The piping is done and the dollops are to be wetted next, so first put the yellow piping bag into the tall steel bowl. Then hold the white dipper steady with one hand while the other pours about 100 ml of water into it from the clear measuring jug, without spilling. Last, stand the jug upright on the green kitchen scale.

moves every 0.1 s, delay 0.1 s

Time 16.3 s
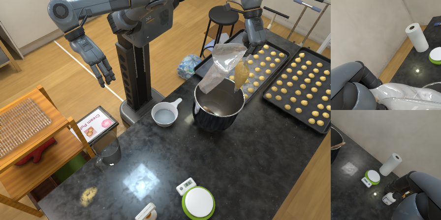C556 R442657399499600501572501430096t517487622i529606624m506607625r482607621e490624467 L582657423500600500464500593000t512453620i523454622m506455564r486458557e570646526

hold
hold
hold
hold
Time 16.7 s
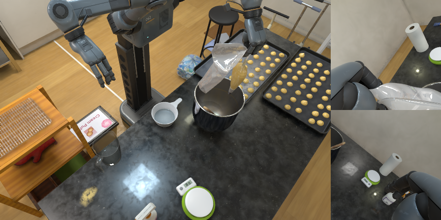C556 R442657399499600501572501430096t517487622i529606624m506607625r482607621e490624467 L582657423500600500464500593000t512453620i523454622m506455564r486458557e570646526

hold
hold
hold
hold
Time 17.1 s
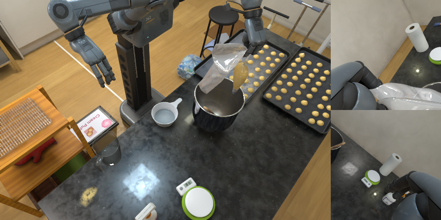C556 R442657399499600501572501430096t517487622i529606624m506607625r482607621e490624467 L582657423500600500464500593000t512453620i523454622m506455564r486458557e570646526

hold
hold
hold
hold
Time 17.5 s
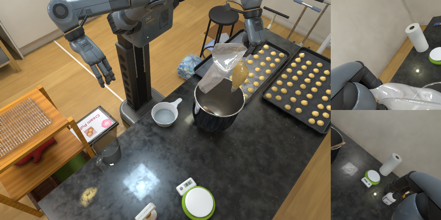C556 R442657399499600501572501430096t517487622i529606624m506607625r482607621e490624467 L582657423500600500464500593000t512453620i523454622m506455564r486458557e570646526

hold
hold
hold
hold
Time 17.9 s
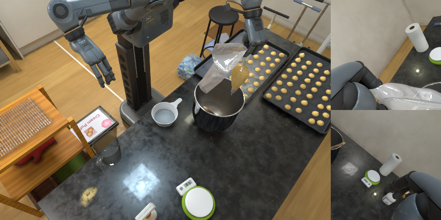C556 R442657399499600501572501430096t517487622i529606624m506607625r482607621e490624467 L582657423500600500464500593000t512453620i523454622m506455564r486458557e570646526

hold
hold
hold
hold
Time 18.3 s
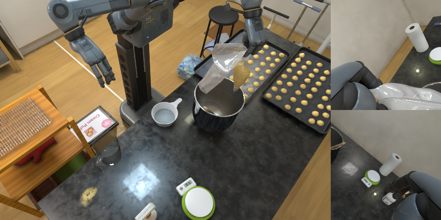C556 R442657399499600501572501430096t517487622i529606624m506607625r482607621e490624467 L582657423500600500464500593000t512453620i523454622m506455564r486458557e570646526

hold
hold
hold
hold
